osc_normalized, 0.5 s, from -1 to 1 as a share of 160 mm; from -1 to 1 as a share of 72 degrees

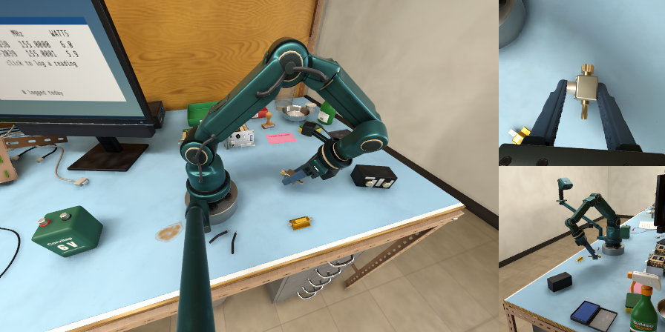R 235 -16 63, -28 48 -83, 85 52 1, 39. Camera 22 -319 414, 20 72 -66, 96 -27 0

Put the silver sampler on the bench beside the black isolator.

[0.364, -0.079, 0.017, 0.001, 0.006, -0.635, 1.00]
